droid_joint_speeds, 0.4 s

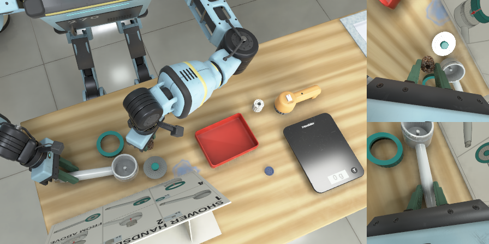R joints 81 47 -45 110 -106 75 -41, 553 -182 24, 30 49 -82, 95 -10 29, 26. L joints 118 17 -78 89 -95 100 115, 532 41 77, 1 -1 -100, 69 -72 1, 31. Torso joints 316. Base. Camera 874 6 997, -37 15 -92, 28 96 4

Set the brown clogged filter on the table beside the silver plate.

[0.00, 0.00, 0.00, 0.00, 0.00, 0.00, 0.00, 1.00, -0.17, 0.27, -0.06, 0.34, -0.12, -0.11, 0.16, 1.00, 0.000, 0.000, 0.000, 0.000]
